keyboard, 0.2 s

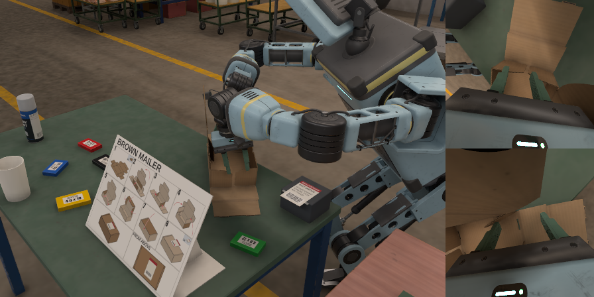R -25 684 1237, -38 91 -15, -7 14 99, 83. L 43 655 1024, 18 98 1, -98 18 -6, 44. Base. Camera 727, 0 50 87, 100 0 0

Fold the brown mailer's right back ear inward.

R> d20 r31 w14 i1 l6 L> z2
